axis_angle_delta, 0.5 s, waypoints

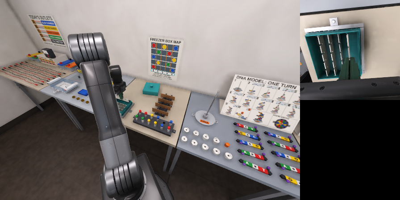R 596 -115 882, 0 0 -100, 65 -76 0, 1. Base. Camera -92 -36 1443, 67 -32 -67, -43 -90 0

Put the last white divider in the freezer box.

position: 0.1 0.0 -0.8; gripper: 0.0
base: 0.0 0.0 0.0
